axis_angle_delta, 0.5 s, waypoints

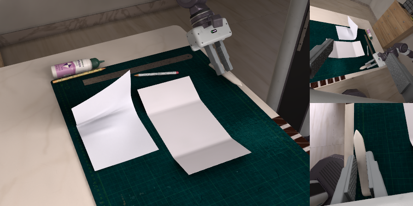R 323 -236 31, 43 56 -71, 80 -60 0, 18. L 492 10 388, 12 -91 -40, -92 -25 30, 104. Camera 1102 -154 583, -71 -26 -65, -33 94 -1

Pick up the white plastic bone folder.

right position: 2.1 -4.6 3.9; rotation: 0.00 -0.01 -1.00 16.7; gripper: 0.9
left position: 0.0 0.0 0.0; rotation: -0.30 -0.95 0.01 0.1
